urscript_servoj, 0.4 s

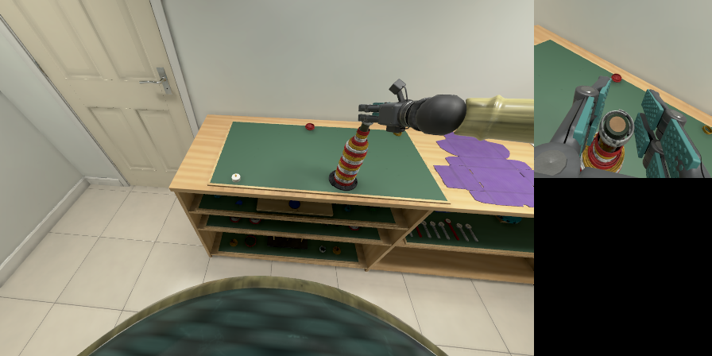R joints 145 62 33 128 39 33 79, 755 -274 338, 85 26 -46, 30 -95 0, 39. Torso joints 660. Base. Camera 129 6 687, 67 6 -74, 8 -100 0
servoj([2.5259, 1.0864, 0.5801, 2.2319, 0.6813, 0.5736, 1.3832])
rq_move(166)
set_torso([0.660])
set_base([0.000, 0.000, 0.0000])

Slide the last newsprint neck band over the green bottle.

servoj([2.4606, 1.1047, 0.5981, 2.2358, 0.6029, 0.5731, 1.4155])
rq_move(112)
